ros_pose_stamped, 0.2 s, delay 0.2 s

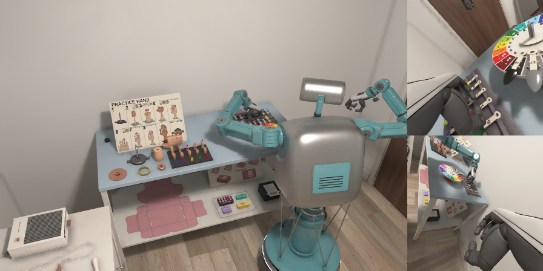R 401 -351 166, 0 0 -100, 67 74 0, 8, tips 17 31 106, 18 63 108, 6 43 74. L 593 196 31, 0 1 -100, -22 97 1, 7, tips 17 -31 107, 18 -63 108, 7 -44 74. Base. Camera -1197 705 1221, 81 -8 -58, -11 -99 -2
right_pose: {position: {x: 0.4007, y: -0.3509, z: 0.1656}, orientation: {x: -0.361, y: -0.933, z: 0.000, w: 0.001}}
right_gripper: {position: 0.0076}
right_thumb: {thumb_x: 0.0174, thumb_y: 0.0308, thumb_z: 0.1065}
right_index: {index_x: 0.0179, index_y: 0.0635, index_z: 0.1082}
right_middle: {middle_x: 0.0064, middle_y: 0.0434, middle_z: 0.0738}
left_pose: {position: {x: 0.5932, y: 0.1958, z: 0.0309}, orientation: {x: 0.113, y: -0.994, z: -0.004, w: 0.001}}
left_gripper: {position: 0.0074}
left_thumb: {thumb_x: 0.0173, thumb_y: -0.0310, thumb_z: 0.1067}
left_index: {index_x: 0.0178, index_y: -0.0632, index_z: 0.1084}
left_middle: {middle_x: 0.0067, middle_y: -0.0436, middle_z: 0.0742}
base: {forward: 0.0000, left: 0.0000, turn_left: 0.000}

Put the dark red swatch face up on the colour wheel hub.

right_pose: {position: {x: 0.4006, y: -0.3510, z: 0.1655}, orientation: {x: -0.361, y: -0.933, z: 0.000, w: 0.001}}
right_gripper: {position: 0.0079}
right_thumb: {thumb_x: 0.0173, thumb_y: 0.0307, thumb_z: 0.1065}
right_index: {index_x: 0.0179, index_y: 0.0634, index_z: 0.1081}
right_middle: {middle_x: 0.0064, middle_y: 0.0434, middle_z: 0.0740}
left_pose: {position: {x: 0.5917, y: 0.1955, z: 0.0290}, orientation: {x: 0.118, y: -0.993, z: -0.004, w: -0.001}}
left_thumb: {thumb_x: 0.0173, thumb_y: -0.0304, thumb_z: 0.1066}
left_index: {index_x: 0.0179, index_y: -0.0632, index_z: 0.1083}
left_middle: {middle_x: 0.0066, middle_y: -0.0436, middle_z: 0.0744}
base: {forward: 0.0000, left: -0.0001, turn_left: 0.000}
